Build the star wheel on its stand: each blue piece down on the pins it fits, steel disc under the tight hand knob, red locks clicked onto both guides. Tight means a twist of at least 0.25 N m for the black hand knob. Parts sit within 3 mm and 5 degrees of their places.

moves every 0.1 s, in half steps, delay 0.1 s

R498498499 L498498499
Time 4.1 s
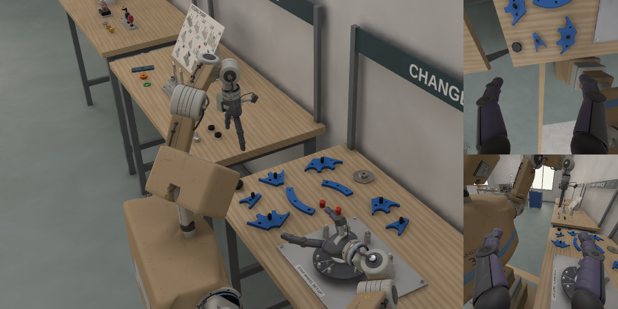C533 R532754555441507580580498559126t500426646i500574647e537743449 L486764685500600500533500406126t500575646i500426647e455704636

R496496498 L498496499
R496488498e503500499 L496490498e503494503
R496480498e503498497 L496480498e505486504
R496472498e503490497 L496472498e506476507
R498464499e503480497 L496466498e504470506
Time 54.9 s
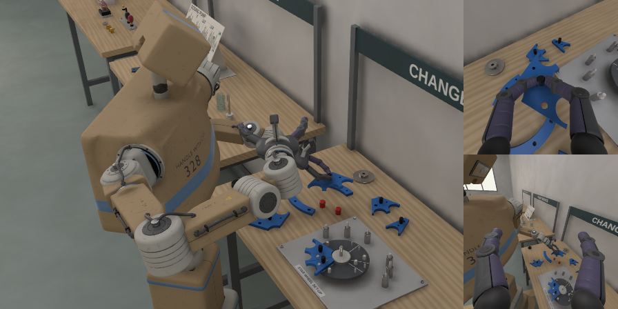C533 R513680557498507600600498503126t500426646i500574647e456684464 L563802672579560489486500401007t500513645i500489645e451761698

L494480390501508498500
L495482393499508497500
L494484390498508499500
L495488393500506500500
L495490393500506500500e519512414
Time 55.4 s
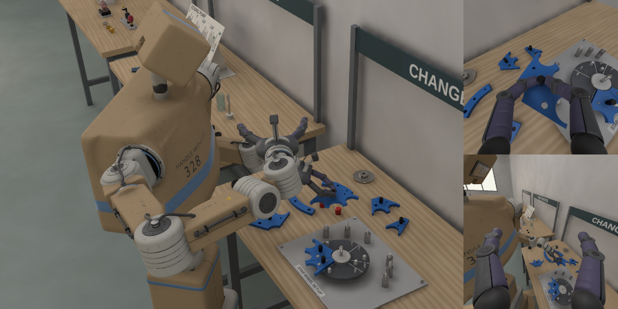C533 R513680556498507600600498503126t500426646i500574647e456684464 L562798643579560483480500402007t500513645i500489645e453768679

L495492393500506500500e521508419
L495494393500506500500
L496500395500506500500
L496504391500508500500e526494428
L495512395500508500500e540496454
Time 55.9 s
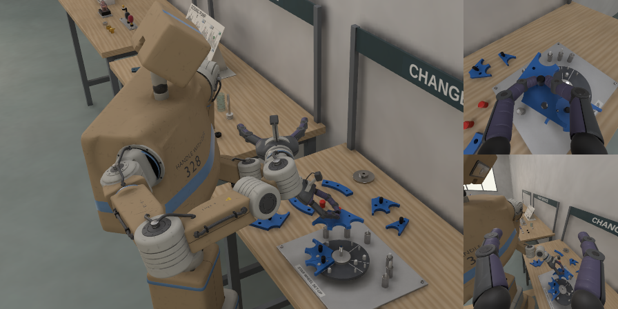C533 R513680556498507600600498503126t500426646i500574647e456684464 L561797614577560479474500403007t500513645i500489645e457769657

L496520397500506500500e555498474
L497534404500506500500e565496483
L497546413498506499500e564494485
L497554444e551494494
L496556470499504502500e537496497
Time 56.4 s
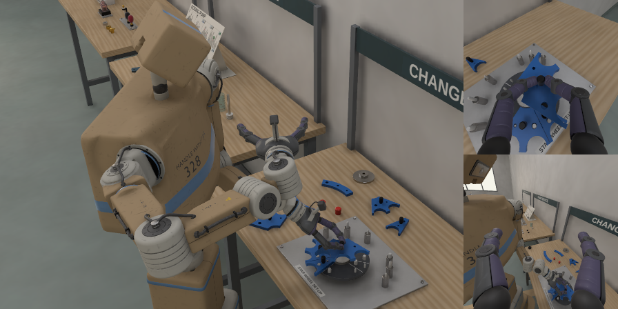C533 R513680556498507600600498503126t500426646i500574647e456684464 L560805588577559475469500405007t500513645i500489645e470768649

L495542491e516498498
L496526500e505500498
Le503500497
hold
hold
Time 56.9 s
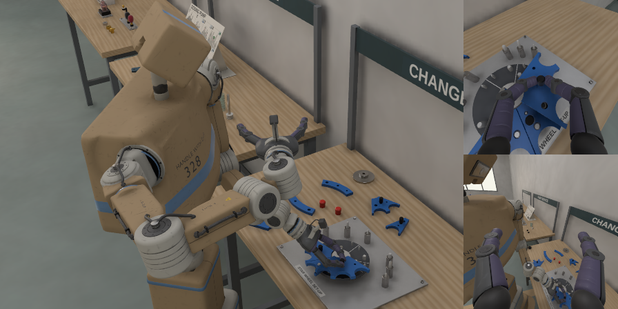C533 R513680556498507600600498503126t500426646i500574647e456684464 L559815583576560474467500405007t500513645i500489645e474768648

hold
L498498504
L499498506
hold
L498496505
hold
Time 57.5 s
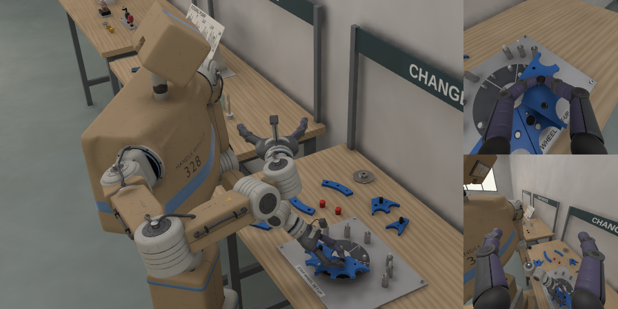C533 R513680556498507600600498503126t500426646i500574647e456684464 L560815584576560474467500405007t500513645i500489645e474768649

hold
hold
L501500503
L501504503
L501506503
L499506502
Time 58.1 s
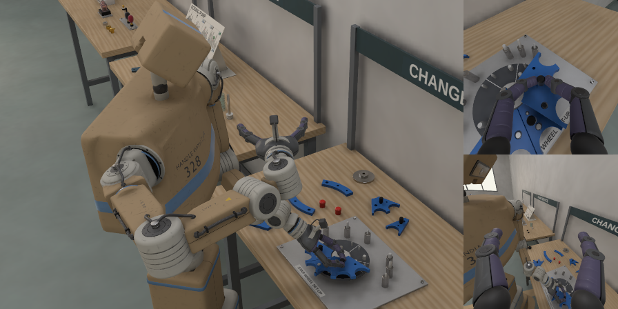C533 R513680556498507600600498503126t500426646i500574647e456684464 L560815584576560474467500405007t500513645i500489645e474768649

L499508502
L499508502
L498510504
L498508504
L498508504
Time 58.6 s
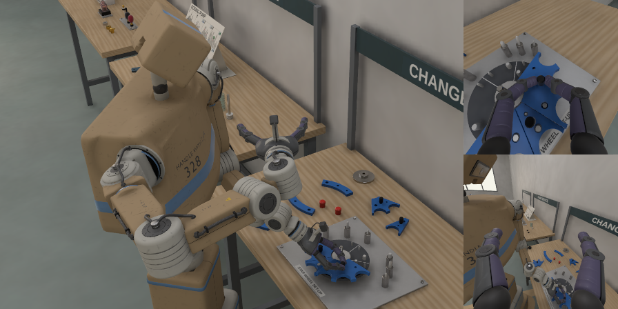C533 R513680556498507600600498503126t500426646i500574647e456684464 L560818584576560474467500405007t500513645i500489645e474767648

L497508503
hold
hold
L498500504t500485493i500522489
Lt500494498i500509497e509498500
L498498504t500501500i500499500e527498512
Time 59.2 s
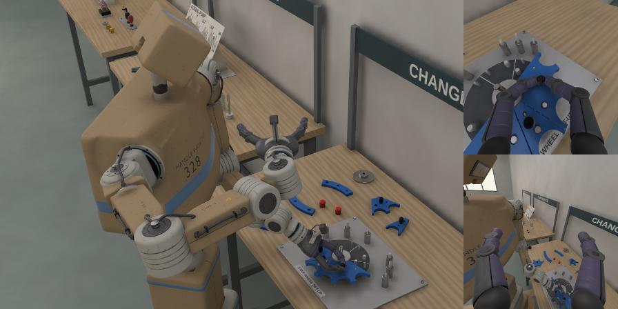C533 R513680556498507600600498503126t500426646i500574647e456684464 L560820584576560474467500405007t500513645i500489645e474767648

Lt500503500i500497500e546496525
Lt500505500i500496500e558494528
Lt500506500i500493500e560490527
Li500494501e560488522
Lt500503501e560484518
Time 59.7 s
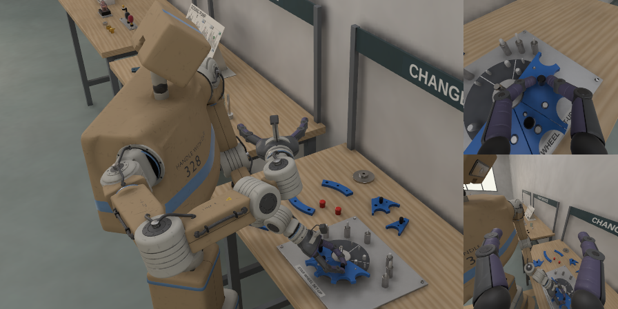C533 R513680556498507600600498503126t500426646i500574647e456684464 L560820584576560474468500405018t500518645i500484646e485766653

Li500498501e559478515
Le560474512
Lt500508500i500491500e553476508
L498496504i500492500
L497486503
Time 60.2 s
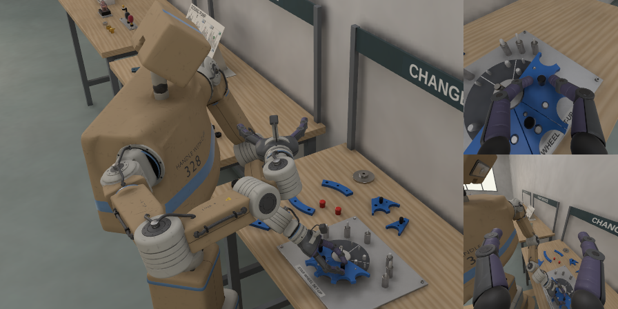C533 R513680556498507600600498502126t500426646i500574647e456684464 L560820584576559474467500405029t500523646i500478647e499761658

L495468506
L494448517503502503500e524488535
L490430542504508511500e532482571
L483426567505514518500e519480605
L478440584506518520500
